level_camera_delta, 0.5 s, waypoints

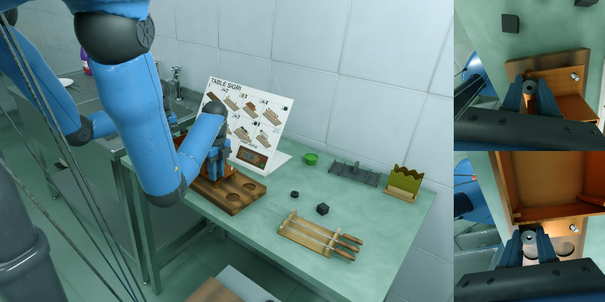R -37 619 887, 0 100 0, 68 0 74, 26. L -239 620 1091, 0 100 0, 91 0 41, 27. Base. Camera 704, 0 51 86, 100 0 0

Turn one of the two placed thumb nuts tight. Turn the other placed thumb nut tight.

R499500500500610499515 L500499500500607500515 B500500500
